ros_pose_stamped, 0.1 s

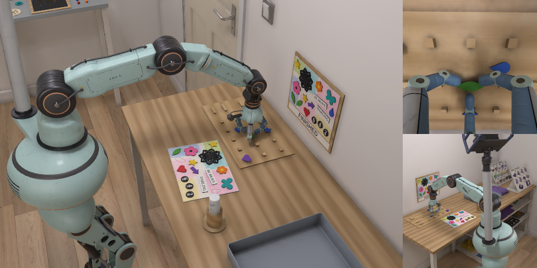R 614 -258 814, 0 0 -100, 74 67 0, 35, tips 0 -26 132, 22 13 133, -23 13 132. Base. Camera -369 -1191 1968, 47 60 -65, 78 -62 -1
pose: {position: {x: 0.6136, y: -0.2580, z: 0.8142}, orientation: {x: 0.406, y: 0.914, z: 0.001, w: 0.001}}
gripper: {position: 0.0353}
thumb: {thumb_x: 0.0000, thumb_y: -0.0256, thumb_z: 0.1321}
index: {index_x: 0.0221, index_y: 0.0128, index_z: 0.1326}
middle: {middle_x: -0.0226, middle_y: 0.0125, middle_z: 0.1323}
base: {forward: 0.0000, left: 0.0000, turn_left: 0.000}

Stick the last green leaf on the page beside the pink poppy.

pose: {position: {x: 0.6134, y: -0.2577, z: 0.8139}, orientation: {x: 0.406, y: 0.914, z: 0.001, w: 0.002}}
gripper: {position: 0.0337}
thumb: {thumb_x: 0.0000, thumb_y: -0.0226, thumb_z: 0.1321}
index: {index_x: 0.0196, index_y: 0.0114, index_z: 0.1325}
middle: {middle_x: -0.0202, middle_y: 0.0115, middle_z: 0.1322}
base: {forward: 0.0002, left: 0.0001, turn_left: 0.000}
